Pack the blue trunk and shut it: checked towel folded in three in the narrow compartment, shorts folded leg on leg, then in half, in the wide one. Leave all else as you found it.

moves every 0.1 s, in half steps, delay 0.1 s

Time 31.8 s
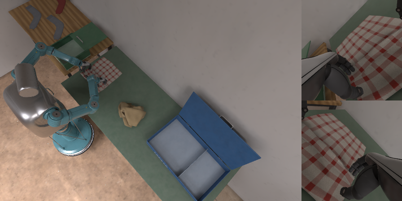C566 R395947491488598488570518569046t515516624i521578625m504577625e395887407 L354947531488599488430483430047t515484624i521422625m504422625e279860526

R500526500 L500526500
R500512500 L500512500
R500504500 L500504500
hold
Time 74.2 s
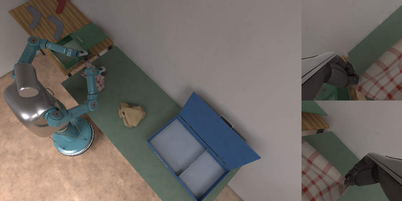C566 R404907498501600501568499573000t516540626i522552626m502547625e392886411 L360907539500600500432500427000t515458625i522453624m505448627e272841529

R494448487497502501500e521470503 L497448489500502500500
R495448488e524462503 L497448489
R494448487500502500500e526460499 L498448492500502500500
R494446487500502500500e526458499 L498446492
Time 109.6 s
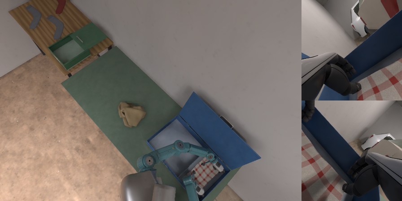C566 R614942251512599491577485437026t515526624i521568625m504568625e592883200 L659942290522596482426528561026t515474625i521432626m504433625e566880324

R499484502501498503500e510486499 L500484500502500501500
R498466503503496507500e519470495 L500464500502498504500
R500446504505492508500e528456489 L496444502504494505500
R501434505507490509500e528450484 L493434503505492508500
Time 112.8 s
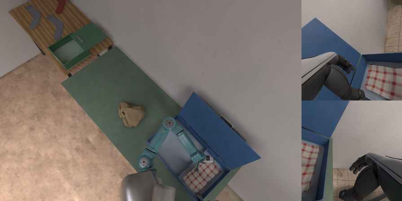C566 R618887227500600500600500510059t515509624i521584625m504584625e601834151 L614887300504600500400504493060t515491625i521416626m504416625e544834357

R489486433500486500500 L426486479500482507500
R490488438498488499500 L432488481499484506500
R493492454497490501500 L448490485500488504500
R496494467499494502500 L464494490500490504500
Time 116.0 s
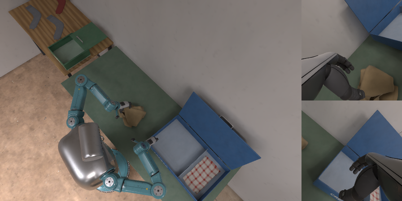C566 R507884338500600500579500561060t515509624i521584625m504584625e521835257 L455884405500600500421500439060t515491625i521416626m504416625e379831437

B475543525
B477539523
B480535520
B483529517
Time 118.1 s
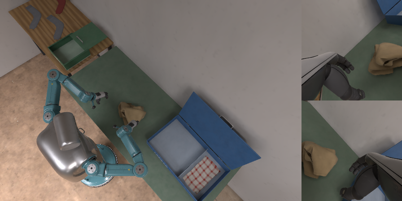C566 R480891368500600499560501580050t515515624i521579625m504581625e497841282 L416884421500600500428500431060t515491625i521416626m504416625e336831445

R525554545503474499500t500497500i500502500m500499500
R521556543500474500500i500505501m500501501e500522523
R519558539500476500500e499520525
R517560538502478501500
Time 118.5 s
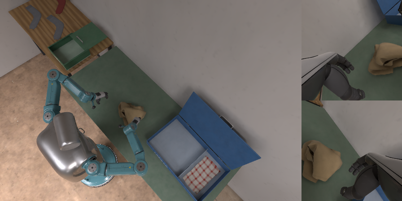C566 R485903378500600499543501590048t515515624i521579625m504579625e497846287 L416884421500600500428500431060t515491625i521416626m504416625e336831445

R514562536502480501500
R510562534501482498500
R508560530501484498500
R505556526502486501500
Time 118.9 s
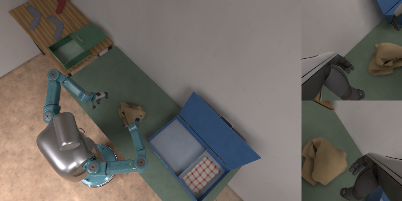C566 R488916385500600499530500596049t515515624i521580626m504579625e497853293 L416884421500600500428500431060t515491625i521416626m504416625e336831445

R503546518502490501500
R503532511500494500500
R500516507501496498500
hold
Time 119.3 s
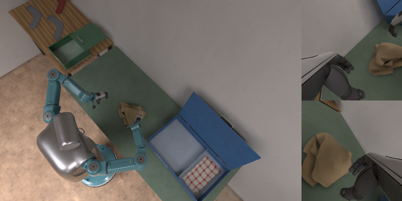C566 R489925389500600500523500597049t515515624i521580626m504579625e496857296 L416884421500600500428500431060t515491625i521416626m504416625e336831445

hold
hold
R500506504500508500500
R498516511500516500500e496508519
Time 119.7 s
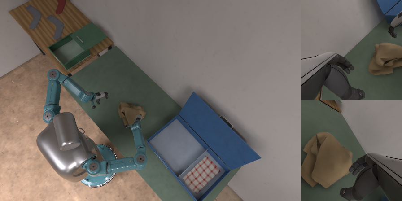C566 R489925389500600500523500597049t515515624i521580626m504579625e496857297 L416884421500600500428500431060t515491625i521416626m504416625e336831445

R496526519503522499500
R496532523503526499500
R494538522503528499500
R496540519501526498500
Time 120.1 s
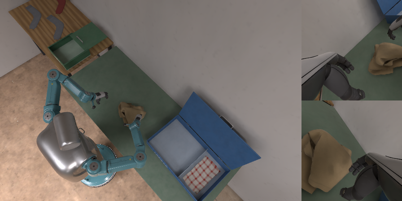C566 R488931393500600501539499592049t515515624i521580626m504579625e494863302 L416884421500600500428500430060t515491625i521416626m504416625e336831445

R496542514501520498500
R496542511503514499500
R496544507
R498544503500502500500
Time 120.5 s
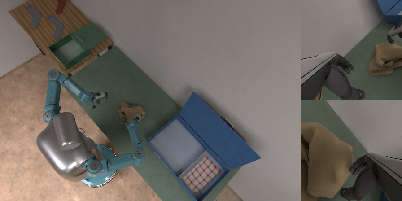C566 R487940396501600502551497586049t515515624i521580626m504579625e490870306 L416884421500600500428500431060t515491625i521416626m504416625e336831445

R498542503e490518513
R499538502e491514511
R498530499
R498522499
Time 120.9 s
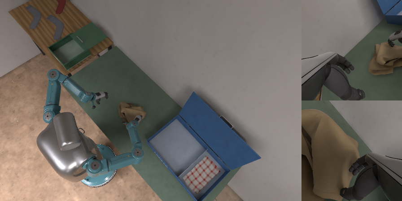C566 R487949397501600502552498586049t515515624i521579626m504579625e489873308 L415884421500600500428500431060t515491625i521416626m504416625e336831445

R500512500
hold
hold
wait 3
R500508500
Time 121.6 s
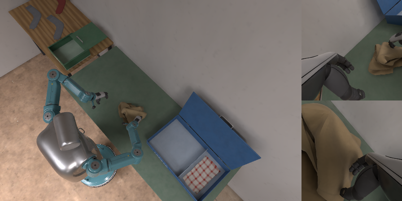C566 R487951397501600502551497586049t515515624i521579626m504579625e488874308 L415884421500600500428500431060t515491625i521416626m504416625e336831445

R500512500
R500510500
hold
hold
hold
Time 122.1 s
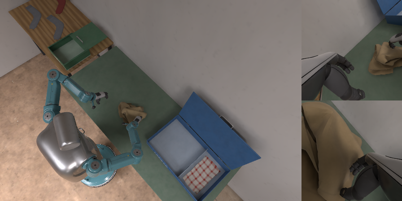C566 R487952397501600503552497586049t515515624i521579625m504579625e488875309 L415884421500600500428500431060t515491625i521416626m504416625e336831445

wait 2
Rt500506500i500495500m500495500
hold
R500506500i500495500m500495500
Rt500504500i500495500m500495500
Rt500504500i500495500m500495500
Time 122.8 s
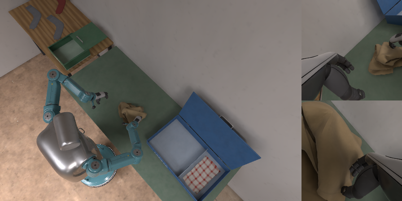C566 R487952397501600503552497586039t515520624i521576626m504573625e488875309 L415884421500600500428500431060t515491625i521416626m504416625e336831445

Ri500494500m500495500
Rt500504500i500494500m500495500
Rt500504500i500494500m500495500
Rt500504500i500493500m500495500
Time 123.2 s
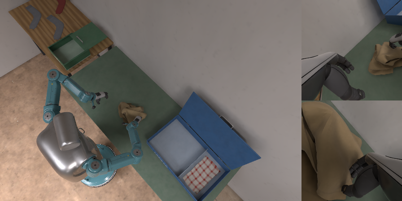C566 R487952397501600503552497586031t515523624i521572626m504568626e488875309 L415884421500600500428500431060t515491625i521416626m504416625e336831445

Rt500504500i500493500m500494500
Rt500504500i500493500m500494500
Rt500505500i500492499m500494500
Rt500505500i500491499m500494500
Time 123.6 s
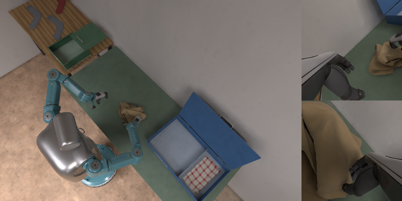C566 R487952397501600503552497586022t515527625i521567626m504561626e488875309 L415884421500600500428500431060t515491625i521416626m504416625e336831445

Rt500505500i500496499m500494500
Rt500505499m500494499
Rt500506499m500494499
Rt500506500m500494500
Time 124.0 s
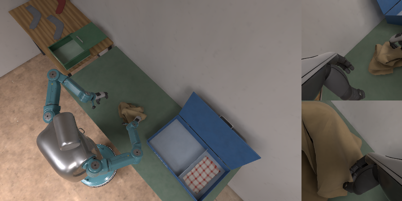C566 R487952397501600503552497586013t515531624i521564626m504555626e488875309 L415884421500600500428500431060t515491625i521416626m504416625e336831445

Rm500494500
Rt500505500m500494499
Rt500507499m500493498
Rt500508499
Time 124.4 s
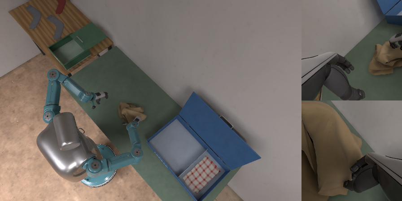C566 R487952397501600503551497586008t515534625i521564625m504551627e488875309 L415884421500600500428500431060t515491625i521416626m504416625e336831445

Rm500498499
Rt500508498i500496499m500495498
Rt501519492i500488496m501491495
Rt503530486i500481493m501486493
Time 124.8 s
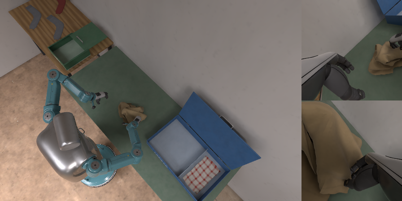C566 R487952397501600503551497586002t516538625i521561625m504551627e488875309 L415884421500600500428500431060t515491625i521416626m504416625e336831445

Rt503531485i499482493m501486492
hold
hold
Ri500485494
hold
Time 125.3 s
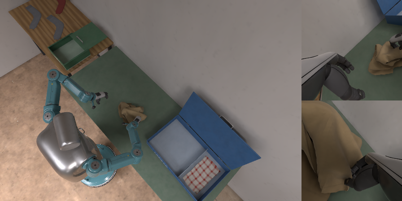C566 R487952397501600503552497586000t517539624i521557624m505551627e488875309 L415884421500600500428500431060t515491625i521416626m504416625e336831445

hold
hold
hold
hold
hold
R500506500
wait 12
R498496499
R497484501
R500470504
R499460506
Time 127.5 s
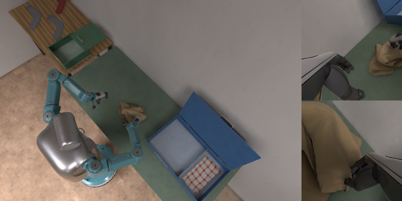C566 R487950397501600502551498586000t517539624i521557624m505551627e488874308 L416884421500600500428500431060t515491625i521416626m504416625e336831445

R499456506
R498454508
R498454508e508470507
R497454510
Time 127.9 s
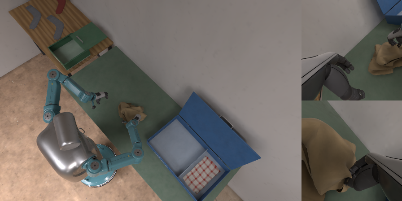C566 R486941398501600502551497586000t517539624i521557624m505551627e490869309 L416884421500600500428500431060t515491625i521416626m504416625e336831445

R497456510
R497456510
R498456511497500501500
R497456512
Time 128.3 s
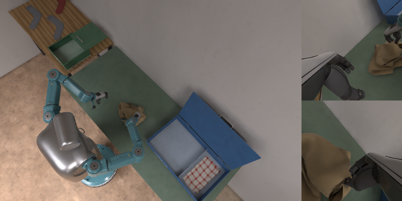C566 R486931400501600502552498586000t517539624i521557624m505551627e491864310 L416884421500600500428500431060t515491625i521416626m504416625e336831445

R496456514
R497458512
R497460512499500502500
R497462512e500474512
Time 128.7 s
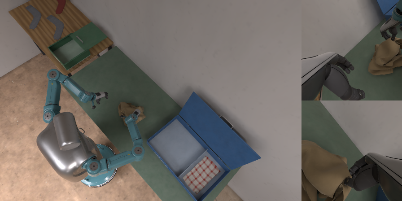C566 R485922403501600501551499586000t517539624i521557624m505551627e491859312 L415884421500600500428500431060t515491625i521416626m504416625e336831445

R499472509497500501500
R499482506
R498490503
hold
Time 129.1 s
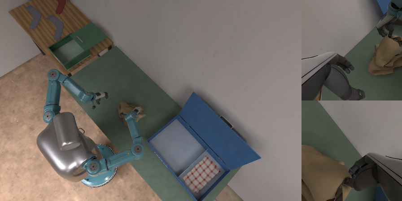C566 R485917405500600500551500586000t517539624i521557624m505551627e491856314 L416884421500600500428500431060t515491625i521416626m504416625e336831445

hold
hold
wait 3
R500486504
R498470511
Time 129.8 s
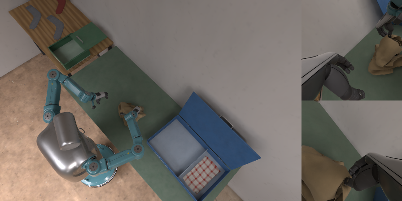C566 R485916405500600500551500586000t517539624i521557624m505551627e491856314 L416884421500600500428500431060t515491625i521416626m504416625e336831445

R496454519500498500500
R495446520
R496440523500498500500
R495440520500498500500
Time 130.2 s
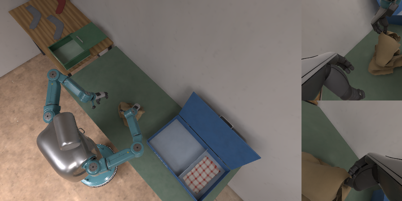C566 R484905409500600500550500586000t517539624i521557624m505551627e490851317 L416884421500600500428500430060t515491625i521416626m504416625e336831445

R497438521500498500500e491464518
R496438519500498500500e492464514
R496438519500498500500e490468517
R497438517500498500500e490468513
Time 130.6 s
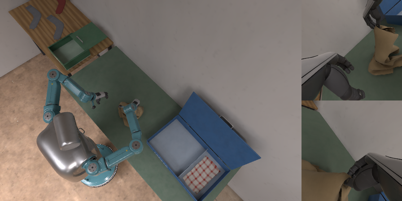C566 R483891413500600500549500587000t517539624i521557624m505551627e488844320 L415884421500600500428500431060t515491625i521416626m504416625e336831445

R497438517500496500500
R498438515
R498436515500498500500
R499436513500498500500
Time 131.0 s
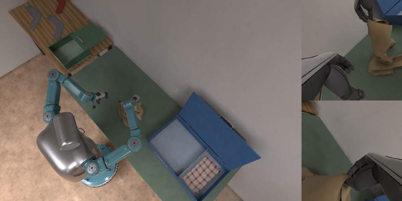C566 R483878417500600500547500588000t517539624i521557624m505551627e486837324 L416884421500600500428500431060t515491625i521416626m504416625e336831445

R497436512500498500500
R498436511502498501500
R500436512502496501500
R500436512
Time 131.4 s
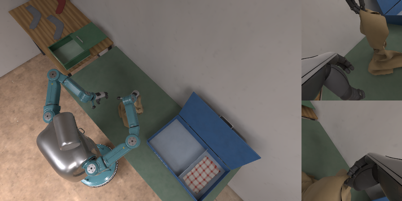C566 R482864419500600500545500589000t517539624i521557624m505551627e483831326 L416884421500600500428500431060t515491625i521416626m504416625e336831445

R498436511500498500500
R498436511501496498500e477464514
R499436509e476462513
R499436509500498500500
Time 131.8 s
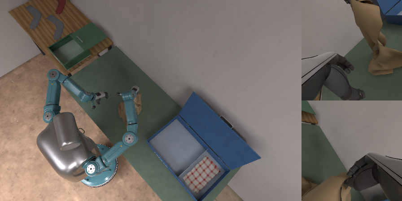C566 R482851421500600500544500590000t517539624i521557624m505551627e478824330 L416884421500600500428500430060t515491625i521416626m504416625e336831445

R498434508500496500500
R500436507
R500434507500498500500
R500436507500498500500
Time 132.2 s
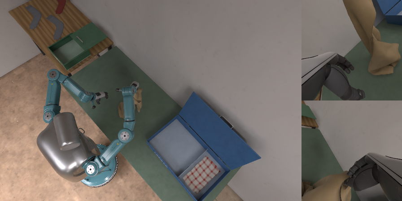C566 R482837423500600500542500591000t517539624i521557624m505551627e470818334 L416884421500600500428500430060t515491625i521416626m504416625e336831445

R500438504500496500500
R500444504
R501454503500498500500
R502468501
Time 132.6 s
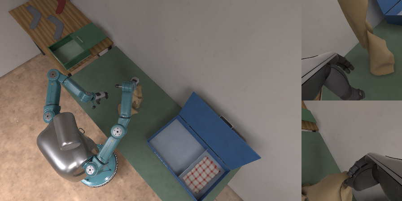C566 R482826424500600500540500592000t517539624i521557624m505551627e458811340 L416884421500600500428500430060t515491625i521416626m504416625e336831445

R500484500
hold
hold
hold
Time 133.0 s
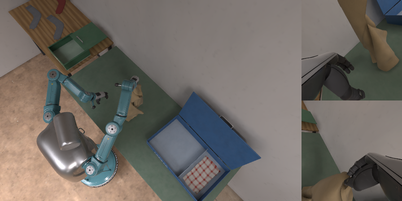C566 R482824424500600500539500592000t517539624i521557624m505551627e454810342 L416884421500600500428500431060t515491625i521416626m504416625e336831445

hold
hold
hold
hold
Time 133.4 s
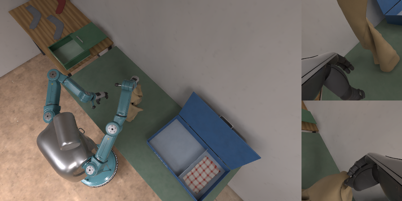C566 R482824424500600500540500592000t517539624i521557624m505551627e454810342 L416884421500600500428500431060t515491625i521416626m504416625e336831445

hold
hold
hold
hold
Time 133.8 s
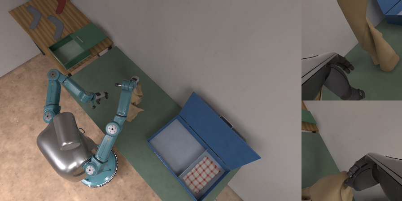C566 R482824424500600500540500592000t517539624i521557624m505551627e454810342 L416884421500600500428500431060t515491625i521416626m504416625e336831445

hold
hold
hold
hold
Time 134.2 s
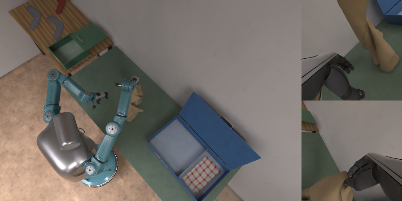C566 R482824424500600500540500592000t517539624i521557624m505551627e454810342 L416884421500600500428500431060t515491625i521416626m504416625e336831445

hold
hold
hold
hold
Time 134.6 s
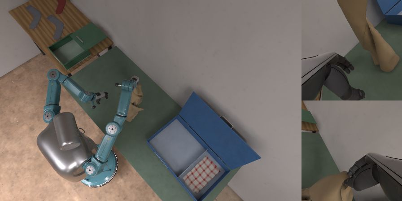C566 R482824424500600500540500592000t517539624i521557624m505551627e454810342 L416884421500600500428500431060t515491625i521416626m504416625e336831445

hold
hold
hold
hold
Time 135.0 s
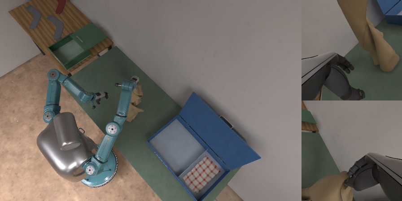C566 R482824424500600500540500592000t517539624i521557624m505551627e454810342 L416884421500600500428500431060t515491625i521416626m504416625e336831445

hold
hold
hold
hold
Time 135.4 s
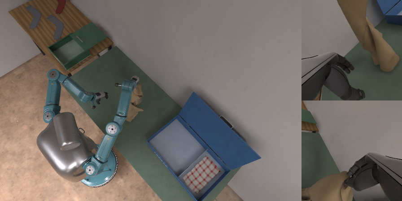C566 R482824424500600500540500592000t517539624i521557624m505551627e454810342 L416884421500600500428500431060t515491625i521416626m504416625e336831445

hold
hold
hold
hold
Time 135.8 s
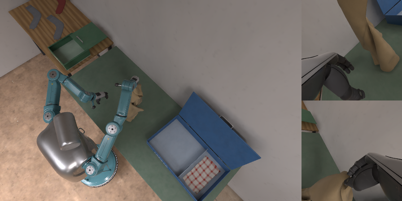C566 R482824424500600500540500592000t517539624i521557624m505551627e454810342 L416884421500600500428500431060t515491625i521416626m504416625e336831445

hold
hold
hold
hold
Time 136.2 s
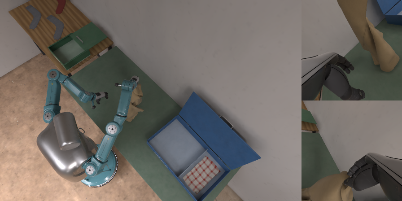C566 R482824424500600500540500592000t517539624i521557624m505551627e454810342 L416884421500600500428500431060t515491625i521416626m504416625e336831445

hold
hold
hold
hold
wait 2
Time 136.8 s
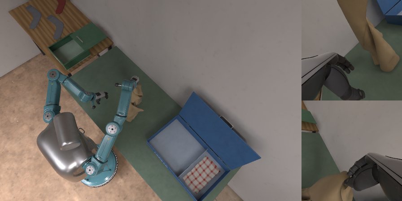C566 R482824424500600500540500592000t517539624i521557624m505551627e454810342 L416884421500600500428500431060t515491625i521416626m504416625e336831445

hold
hold
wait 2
L500498500
R498490499e496490500 L500492500e498492499
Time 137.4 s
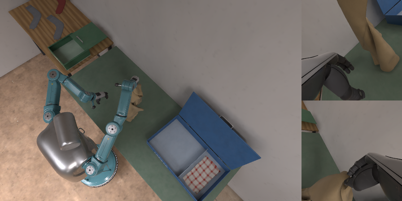C566 R482824424500600500540500592000t517539624i521557624m505551627e454810342 L416884421500600500428500431060t515491625i521416626m504416625e336831445

R498484499e488486500 L500486500e499486497
R498486499e481486505 L498488499e499486497
Re483494506 L498498499
R502498501
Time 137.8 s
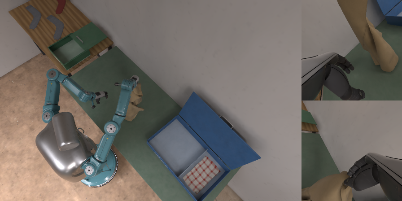C566 R482822424500600500540500592000t517539624i521558624m505551627e451808343 L415882421500600500428500430060t515491625i521416626m504416625e336829444

hold
R501498498
hold
hold
